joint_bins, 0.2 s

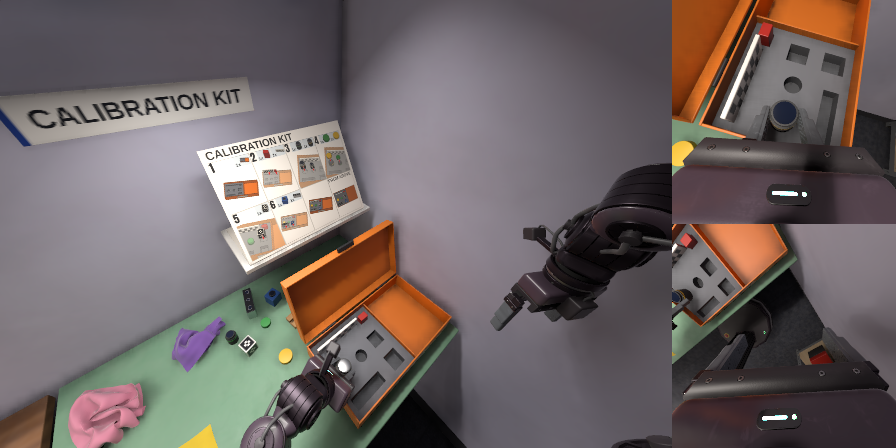R joints 23 124 -22 131 -71 26 122, 302 -413 323, 0 0 -100, 0 -100 0, 110. L joints -16 16 -43 115 -3 -52 1, 352 -66 71, 45 -48 -76, -73 -68 0, 39. Torso joints 798. Base. Head -9 39. Camera 137 -15 740, 77 -11 -63, -15 -99 0

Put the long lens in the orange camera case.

128 128 128 128 128 128 128 255 127 129 128 129 129 128 128 0 128 128 128 128 128 128
